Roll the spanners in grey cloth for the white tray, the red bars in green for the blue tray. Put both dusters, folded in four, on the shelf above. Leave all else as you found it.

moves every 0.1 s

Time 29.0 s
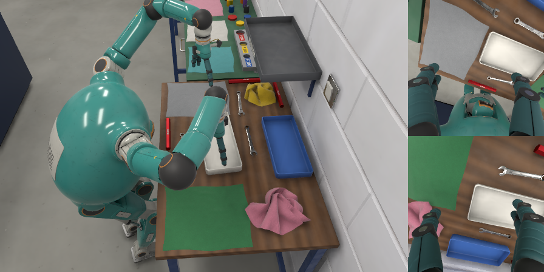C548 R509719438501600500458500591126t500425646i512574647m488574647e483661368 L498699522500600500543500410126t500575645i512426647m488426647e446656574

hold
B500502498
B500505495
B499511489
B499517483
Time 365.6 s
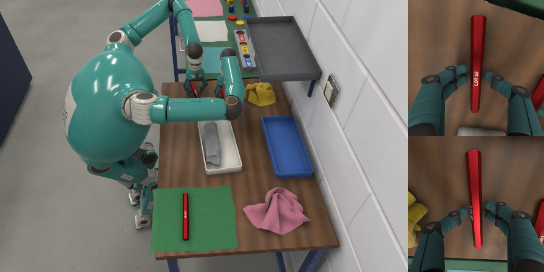C548 R525755547499600500402498480030t500476645i512523646m488523646e524705473 L488756558499600500596501527029t500523645i512477646m488478646e462672624

R500502501500500500500t500502500i500498500m500498500 Lt500497500i500502500m500503500
Rt500505499i500496499m500496499 L499502501t500494499i500504499m500504499
Rt500500501i500501500m500500501 Lt500491497i500507498m500506498
Ri500501500 Lt500493498i500506499
Rt500502501i500497501m500497501 Lt500504501i500501501m500502501
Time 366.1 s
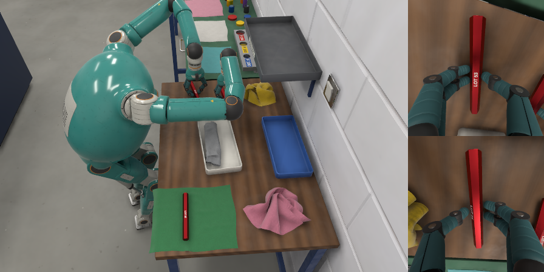C548 R525755547499600500402499480026t500478645i512522646m488522647e524705473 L488756559499600500596501527019t500518643i512482645m488482645e462672624

Rt500504500m500495500 Lt500501501i500499501m500499501
Rt500505500i500495500m500494500 Lt500494499i500503499m500504499
Rt500506500i500494500m500494500 Lt500487495i500508497m500508497
Rt500505500i500494500m500499500 Lt500486495i500509497m500509497
Rt500503499i500497499m500497499 Lt500486495i500511497m500511497
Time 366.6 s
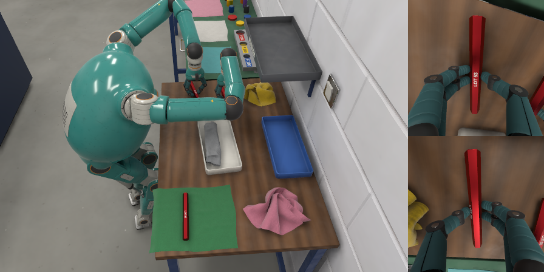C548 R525755547499600500402499480019t500481646i512517648m488518647e524705473 L487756559499600500596501527017t500517643i512482645m488483645e462672624

Rt500510496i500493497m500492497 Lt500487496
Rt500516493i500489495m500487495
Rt500518492i500487495m500486495 Lt500487495
Ri500487495m500486495 Lm500511496
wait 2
R500499500 L500498500
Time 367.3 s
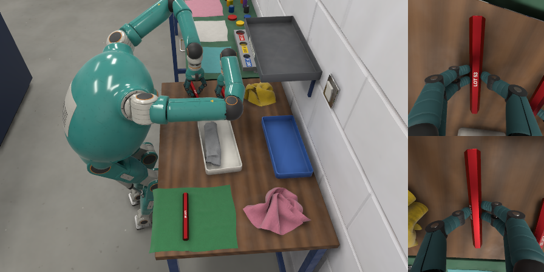C548 R525755547499600500402499480016t500483645i512516646m488516647e524705473 L487756559499600500596501527017t500517644i512482646m488483646e462672624

R500496500 L500495500
R500492500 L501492500
R500491499 L501491500
R500491499 L500491500
R500491499 L500492502e496493500
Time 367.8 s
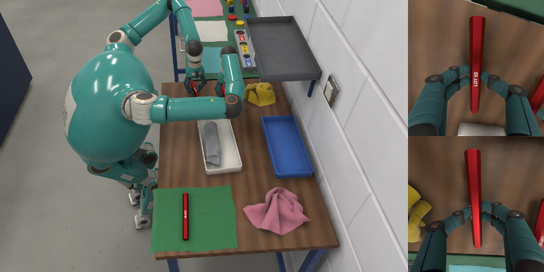C548 R525752547499600500402499480016t500483645i512516647m488516647e524703473 L487752559498600500596502527017t500517644i512483646m488483646e461671625

R499491497500499500500 L502491505
R498491495 L504490508500499500500
R498490492500498500500 L506490513
R497489489500497500500 L508489519500498500500
R496488487500496500500 L509488522
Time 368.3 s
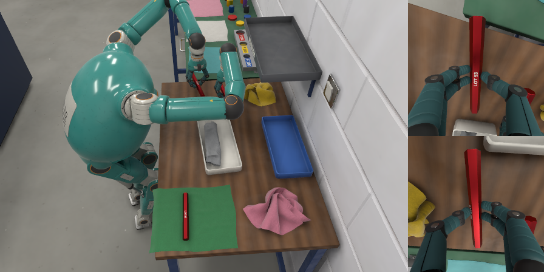C548 R524746543499600500403499476016t500483645i512516647m488516647e524701470 L491747566498600500595502530017t500517644i512483646m488483646e457669628

R496487487500496500500 L509487522500498500500
R497487487500497500500 L509487523500498500500
R496487486499497500500 L510487523500498500500
R496488486499497500500e498491488 L510487523500498500500
R496488487500496500500e497489486 L510487523500498500500
